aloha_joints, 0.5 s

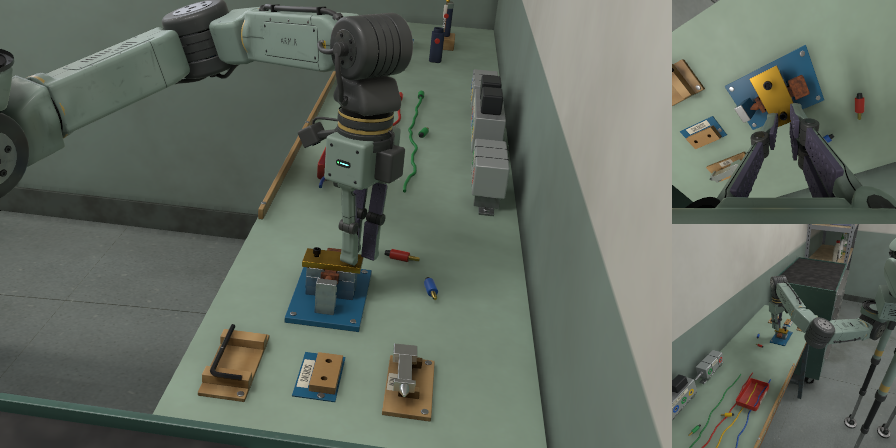R joints -54 102 76 105 -105 -100 -23, 696 1 76, 0 0 -100, 50 87 0, 15. Torso joints 569. Base. Camera 691 -896 543, -2 90 -44, 100 5 6
[-0.950, 1.778, 1.328, 1.833, -1.839, -1.743, -0.407, 0.12, 0.569, 0.000, 0.000, 0.000]

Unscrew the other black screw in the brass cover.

[-0.950, 1.766, 1.316, 1.852, -1.837, -1.755, 0.731, 0.12, 0.569, 0.000, 0.000, 0.000]
